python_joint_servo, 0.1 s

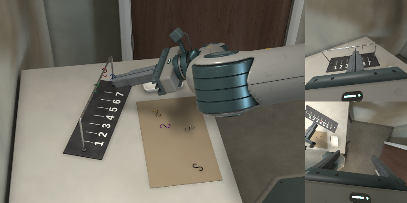R joints 100 63 -73 96 -82 115 -144, 557 -459 355, 0 0 -100, 0 -100 0, 128. L joints 88 4 -122 108 6 -76 -63, 663 -128 106, 85 -33 -41, -36 -93 1, 1. Torso joints 685. Camera 703 870 927, -9 -74 -67, -99 13 -1
right.servo_j([1.744, 1.097, -1.268, 1.678, -1.433, 2.013, -2.518])
right.gripper.move(0.128)
left.servo_j([1.531, 0.075, -2.125, 1.887, 0.111, -1.327, -1.105])
left.gripper.move(0.001)
torso.move(0.685)

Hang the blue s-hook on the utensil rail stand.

right.servo_j([1.742, 1.099, -1.268, 1.678, -1.434, 2.011, -2.519])
left.servo_j([1.558, 0.207, -2.163, 1.926, 0.051, -1.241, -1.096])
left.gripper.move(0.000)
